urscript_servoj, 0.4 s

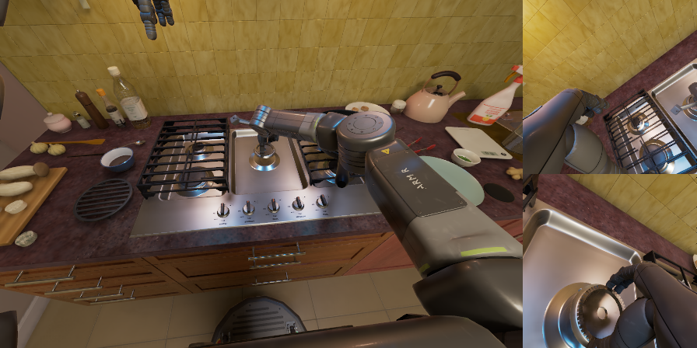R joints 87 6 -110 48 64 -59 76, 678 -87 46, 0 0 -100, 94 -34 0, 75, tips 15 0 125, 24 90 126, 6 91 126, -10 43 56, -22 42 51. L joints 111 21 -57 71 65 -109 41, 536 137 485, 0 0 -100, -100 0 0, 96, tips 15 12 123, 21 -106 124, 4 -106 125, -13 -107 122, -28 -104 102. Torso joints 379. Base. Head -6 48. Camera 73 -8 559, 66 -7 -75, -10 -99 0
servoj([1.5216, 0.1055, -1.9203, 0.8309, 1.1227, -1.0261, 1.3290]) # right
rq_move(55) # right
set_thumb([0.015, 0.000, 0.125]) # right
set_index([0.024, 0.090, 0.126]) # right
set_middle([0.006, 0.091, 0.126]) # right
set_ring([-0.010, 0.043, 0.056]) # right
set_little([-0.022, 0.042, 0.051]) # right
servoj([1.9308, 0.3697, -0.9915, 1.2323, 1.1410, -1.9026, 0.7116]) # left
rq_move(0) # left
set_thumb([0.015, 0.012, 0.123]) # left
set_index([0.021, -0.106, 0.124]) # left
set_middle([0.004, -0.106, 0.125]) # left
set_ring([-0.013, -0.107, 0.122]) # left
set_little([-0.028, -0.104, 0.102]) # left
set_torso([0.379])
set_base([0.000, 0.000, 0.0000])
set_head([-0.1038, 0.8382])

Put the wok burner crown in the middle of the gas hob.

servoj([1.4447, 0.0731, -1.9225, 0.7491, 1.0830, -0.9707, 1.3313]) # right
rq_move(95) # right
set_thumb([0.016, 0.024, 0.125]) # right
set_index([0.023, 0.079, 0.126]) # right
set_middle([0.007, 0.079, 0.124]) # right
set_little([-0.021, 0.042, 0.051]) # right
set_base([0.000, 0.000, 0.0001])
